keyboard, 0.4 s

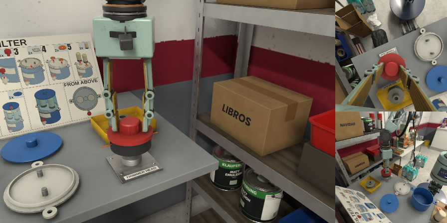R -86 300 591, 0 100 0, -100 0 1, 60. Camera 423, 1 42 91, 100 -1 0

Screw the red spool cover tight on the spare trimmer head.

> q36
